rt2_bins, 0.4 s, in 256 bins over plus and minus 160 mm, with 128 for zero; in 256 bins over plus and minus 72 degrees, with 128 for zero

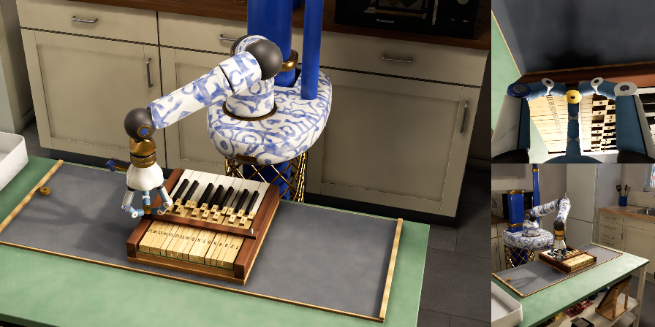R 561 -119 85, -1 0 -100, -81 58 1, 20, tips 0 -19 132, 17 7 133, -15 9 133. Base. Camera 1909 507 1197, -80 -23 -55, -27 96 1

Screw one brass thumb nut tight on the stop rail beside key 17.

0 128 128 128 128 127 169 209 128 125 128 133 131 129 123 131 129 128 128 128
